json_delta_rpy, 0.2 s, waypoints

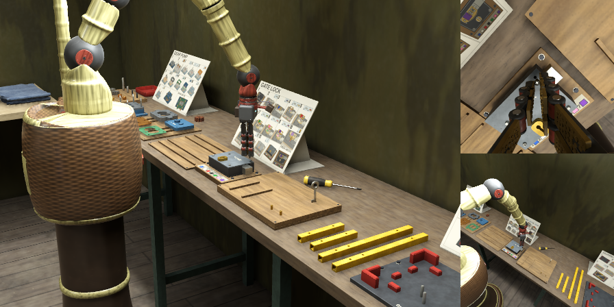R 590 -20 95, 0 0 -100, -49 -87 0, 7. Base. Camera -19 -1983 801, 25 91 -33, 96 -27 -1

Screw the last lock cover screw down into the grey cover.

{"arm": {"position": {"x": 1.1, "y": 4.0, "z": -10.1}, "rotation": {"roll": 0.4, "pitch": -0.1, "yaw": 0.6}, "grip": 0.00}, "base": {"forward": 0.1, "left": -0.1, "turn_left": 0.0}}
